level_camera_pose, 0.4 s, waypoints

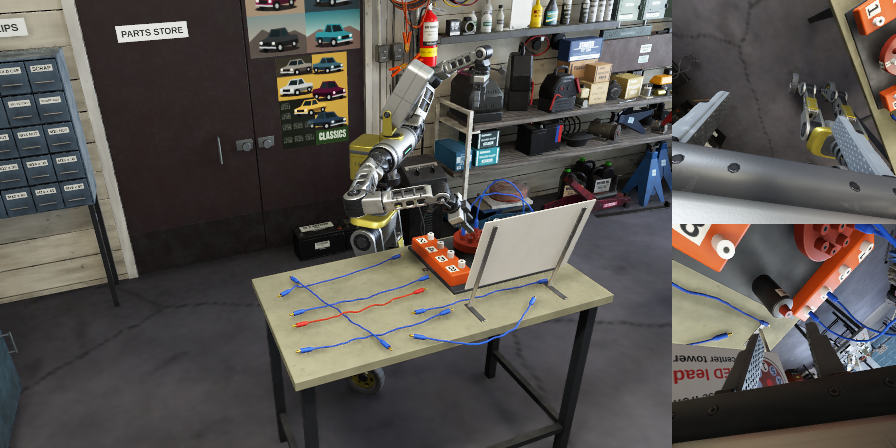R 447 898 1741, 59 74 32, 9 -45 89, 46. L 618 631 2414, 0 100 0, -42 0 -91, 110. Base. Camera 1151, -2 45 89, 100 4 0
R612724685559574532509455589046 L655658854500600500458500409110 B500500500

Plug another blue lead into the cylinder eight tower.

R614732697557568546532430564046 L655658853
